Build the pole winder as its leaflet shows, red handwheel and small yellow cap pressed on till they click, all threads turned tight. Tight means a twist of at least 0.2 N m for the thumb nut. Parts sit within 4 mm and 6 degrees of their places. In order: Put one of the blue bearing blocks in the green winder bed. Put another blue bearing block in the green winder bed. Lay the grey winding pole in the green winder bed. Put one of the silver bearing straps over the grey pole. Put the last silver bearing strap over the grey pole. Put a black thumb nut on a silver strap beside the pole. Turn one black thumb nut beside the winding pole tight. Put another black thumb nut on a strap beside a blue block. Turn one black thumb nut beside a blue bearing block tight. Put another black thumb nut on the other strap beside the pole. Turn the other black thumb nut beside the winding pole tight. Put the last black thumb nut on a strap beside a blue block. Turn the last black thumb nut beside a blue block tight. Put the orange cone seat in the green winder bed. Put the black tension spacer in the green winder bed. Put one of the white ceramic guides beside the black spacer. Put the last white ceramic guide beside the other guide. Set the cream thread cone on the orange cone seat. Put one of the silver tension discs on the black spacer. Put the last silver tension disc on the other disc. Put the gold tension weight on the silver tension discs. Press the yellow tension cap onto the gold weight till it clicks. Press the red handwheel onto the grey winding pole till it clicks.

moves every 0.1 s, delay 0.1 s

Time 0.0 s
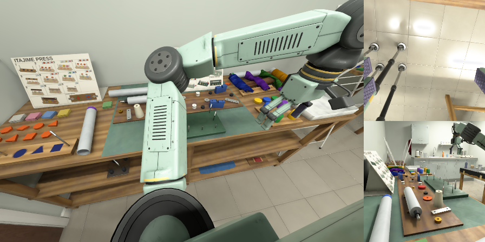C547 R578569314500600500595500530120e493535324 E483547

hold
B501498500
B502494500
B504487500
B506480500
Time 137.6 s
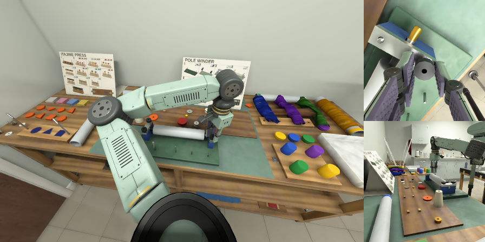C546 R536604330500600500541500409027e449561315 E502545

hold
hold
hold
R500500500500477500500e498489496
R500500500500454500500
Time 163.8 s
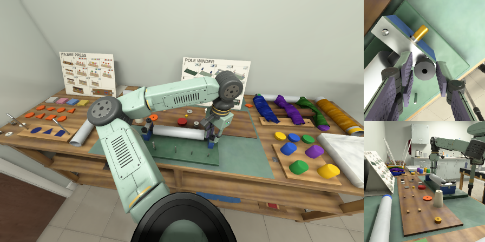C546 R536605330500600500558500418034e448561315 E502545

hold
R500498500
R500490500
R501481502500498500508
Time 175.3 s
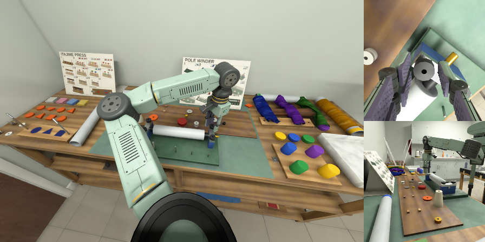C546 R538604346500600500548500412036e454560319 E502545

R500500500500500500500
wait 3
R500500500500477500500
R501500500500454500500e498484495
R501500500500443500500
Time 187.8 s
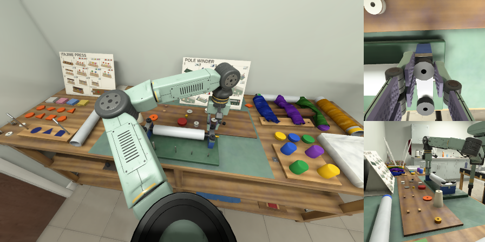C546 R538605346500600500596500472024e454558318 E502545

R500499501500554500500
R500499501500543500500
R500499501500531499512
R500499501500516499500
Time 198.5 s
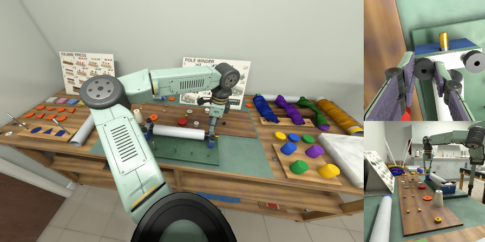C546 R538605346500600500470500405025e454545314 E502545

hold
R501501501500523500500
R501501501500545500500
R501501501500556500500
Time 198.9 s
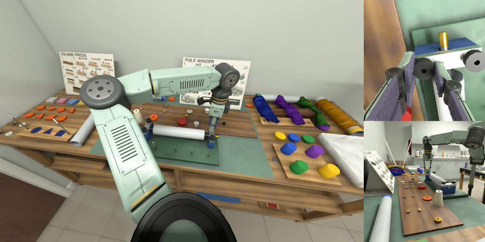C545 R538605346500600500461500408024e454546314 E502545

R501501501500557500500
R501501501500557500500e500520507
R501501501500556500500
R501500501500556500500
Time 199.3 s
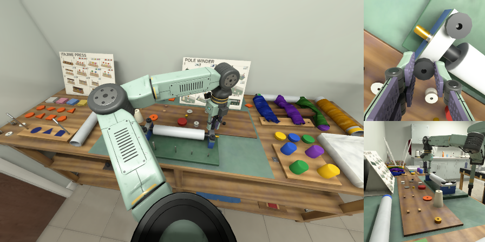C546 R538605346500600500406500465024e453553316 E502545

R501500501500558500500
R501500501500557500500e502507503
R501500500500556500500e502500501
R501500500500556500500
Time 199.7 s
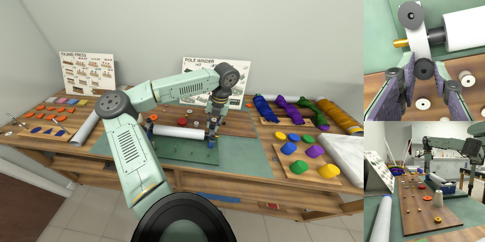C546 R538605347500600500406500534024e454558318 E502545

R501500500500556500500e501501501
R501500500500557500500e500495499
R501500500500556500500
R500500500500556500500e501506502
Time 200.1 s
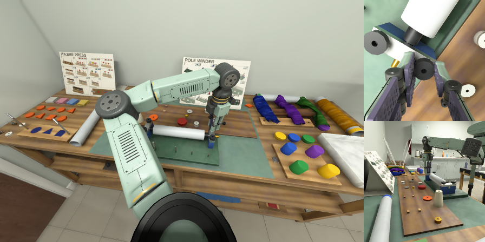C546 R539605346500600500469500595024e454558318 E502545

R500500500500556500500e499498499
R500500500500556500500
R500500500500555500500e500503501
R500500500501556500500e500496499
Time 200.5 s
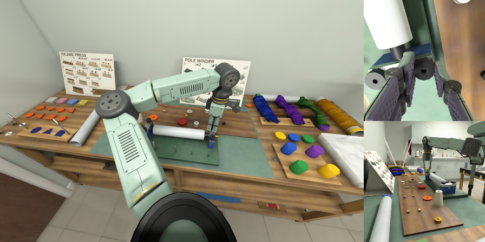C545 R539605346500600500547500588024e454559319 E502545

R500500500501557500500
R500500500501557500500e500502500
R500500500500556500500e499495498
R499500500500556500500
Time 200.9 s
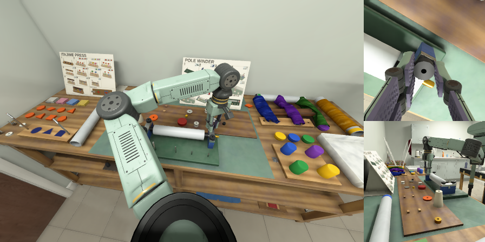C546 R539605346500600500596500527024e454559319 E502545

R499500500500556500500e499502500
R499500501500556500500e500496499
R500499500501554500500
R500499501501535500500
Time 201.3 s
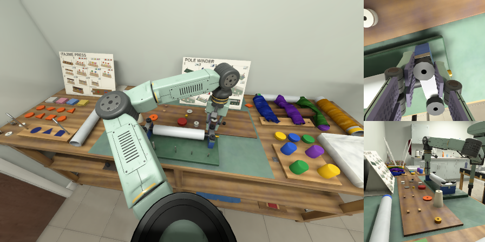C546 R538605346500600499587500451025e454558318 E502545

R500499501501515500500
hold
hold
R501499500500502500512
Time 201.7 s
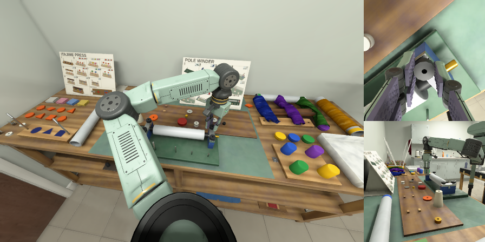C546 R538605346500600500569500427024e453559318 E502545

hold
hold
hold
R499498500
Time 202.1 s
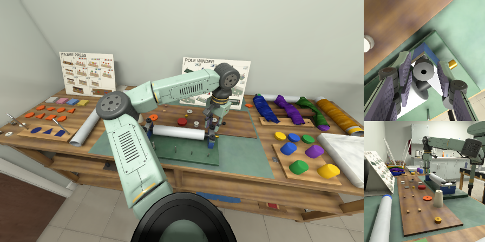C546 R538605346500600499568500426034e454559319 E502545

R499489500
R497480501500499500534
R487478507500495500500
R473483514500490500500
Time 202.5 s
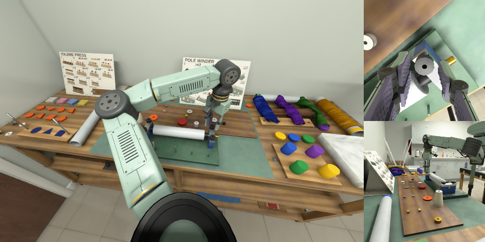C546 R538601346500600500568500426036e454557318 E502545

R461496519500487500500
R454508521500485500500
R451514523500483500500
R452514522500483500500
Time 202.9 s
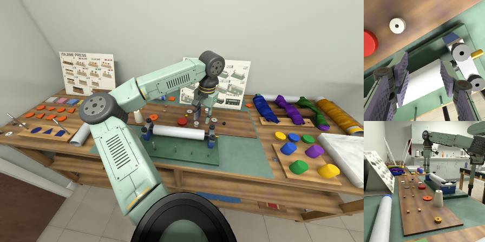C546 R523598353500600500579500439046e445557312 E502545

R453514522500484501500
R451515523501484501500
R452515523501484500500
R452515523500483500500
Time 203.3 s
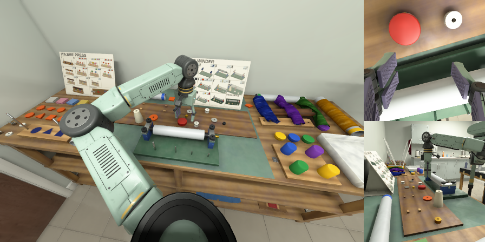C546 R503604363500600500591500460070e436561304 E502545

R453514523500484501500
R451515523500483501500
R452514522501484500500
R451515523501484500500
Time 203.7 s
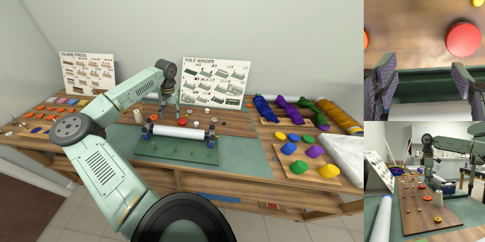C546 R483610372500600499598500482070e432565299 E502545

R455514522501485501500
R459513520500485501500
R467510516500488501500
R477506511501492501500
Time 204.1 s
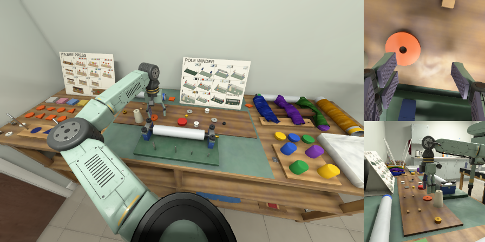C546 R464616381500600499600500505070e430567298 E502545

R489503505
hold
R501500500500500500500
hold
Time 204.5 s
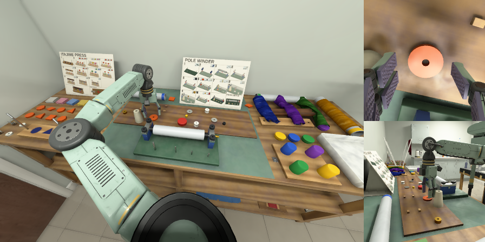C546 R457618384500600500599500512070e430568298 E502545

hold
R501506500
R501512500
R501515500
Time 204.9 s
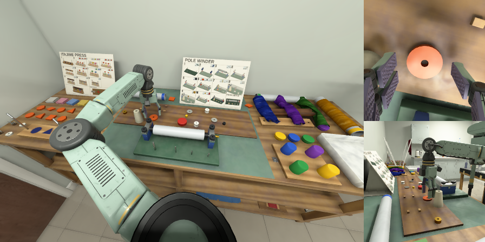C546 R458619384500600500599500512070e430568298 E502545

R500512500
R500507500
R500503500
hold
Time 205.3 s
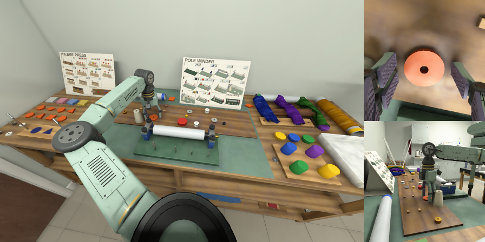C546 R458624384500600500599500512070e430571298 E502545

hold
R500500500500500500460
R500500500500500500460
R500500500500500500460
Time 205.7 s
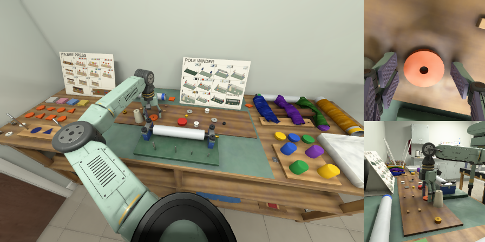C546 R458624384500600500599500512066e430571298 E502545

R500500500500500500460
R500500500500500500460
R500500500500500500490
R500500500500500500490
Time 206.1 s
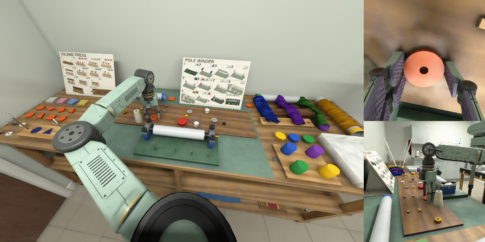C546 R458624384500600500599500512050e430571298 E502545

R500500500500500500490
R500498500
R500489500
R500477499
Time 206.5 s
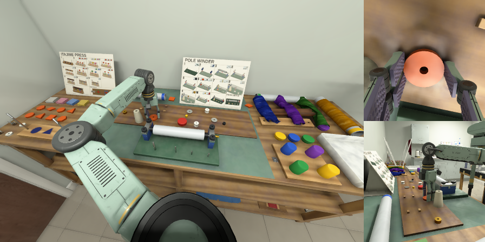C546 R458623384500600500599500512050e430571298 E502545

R501463494
R502455489
R504454478500502500500
R506460468500504500500
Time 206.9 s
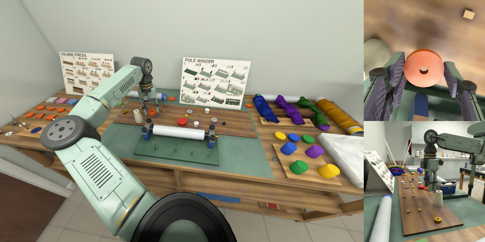C546 R458608381500600500599500512050e430564297 E502545

R508470458500506500500e487472468
R510481451499507500500e485476462
R511491447499508499500e484487461
R512497446499508499500
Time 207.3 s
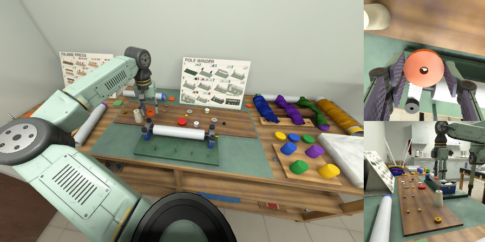C546 R461597365499600501600501505050e425554284 E502545

R511501445498507499500
R511502445498507499500
R511502449499507499500
R510502452499507500500
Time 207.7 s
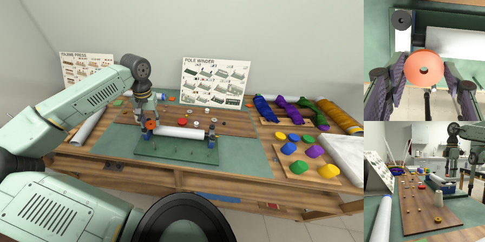C546 R467597340500600501600500493050e418554268 E502545

R508501461499505500500
R505501475499503499500
R503501487
hold
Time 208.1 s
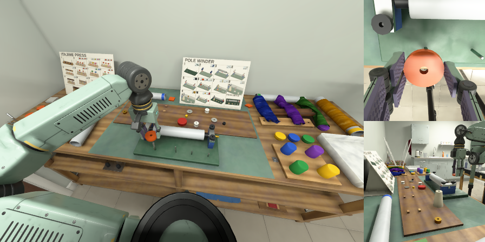C546 R469597326500600501599500487050e415556257 E502545

hold
hold
R500509500
R501517500
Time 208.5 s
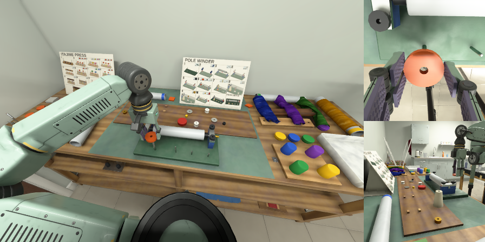C546 R470597326500600500599500487050e415556256 E502545

R501520500
R500517500
R500513500
R500510500e500501499
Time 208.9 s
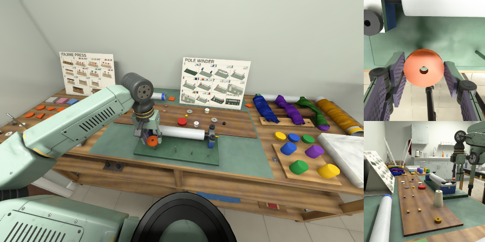C546 R470605326500600500599500487050e414560256 E502545

R500512500
R500514500
R500517500
R500518500
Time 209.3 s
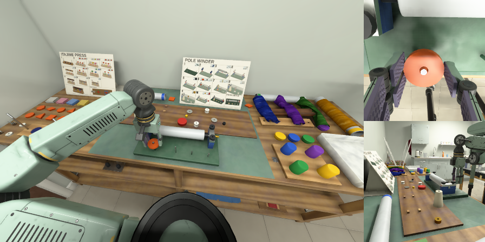C546 R470610326500600500599500487050e414561256 E502545

R500519500
R500518500
R500517500
R500514500
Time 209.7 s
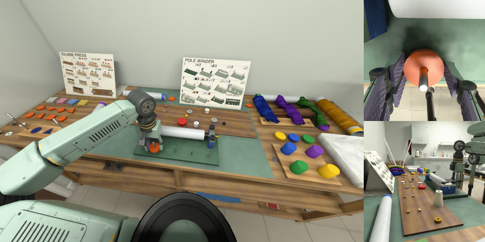C546 R470618326500600500599500487050e413565256 E502545

R500509500
hold
hold
R500501500500500500514
hold
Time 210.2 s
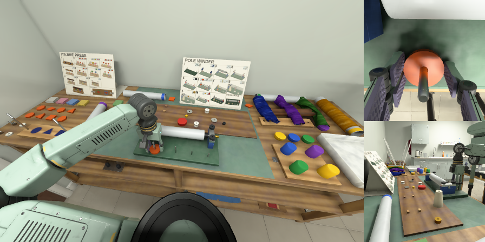C545 R470621326500600500599500487050e413567256 E502545

hold
hold
hold
hold
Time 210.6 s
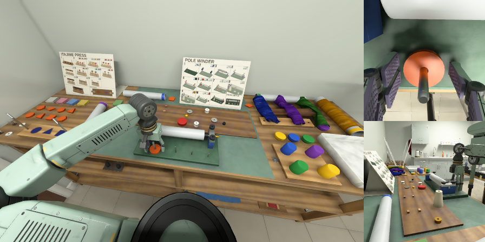C546 R470621326500600500599500487064e413567256 E502545

R500494500
R500484500
R500470500
R500457500
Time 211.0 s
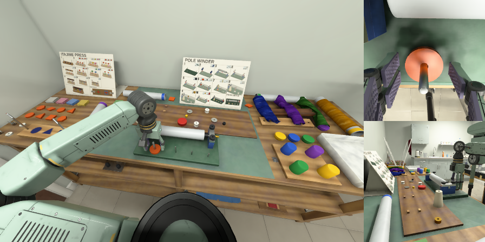C546 R470617326500600501599500487064e413566255 E502545

R510458505499501500474
R527471513499502500500
R542485521500503500500
R547493523500503500500
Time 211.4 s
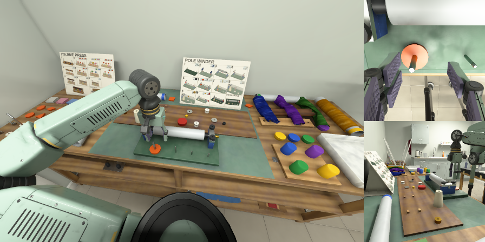C546 R477602329500600500599500485057e416557262 E502545

R549496524500504500500
R550497524500504500500e526485550
R549497524500503500500
R549497524501503499500
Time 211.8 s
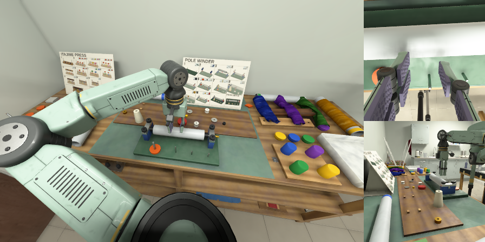C546 R497600339499600500598501480038e425551283 E502545

R550497524501503499500
R549497524501503500500
R550497524500504500500
R550497524500504499500
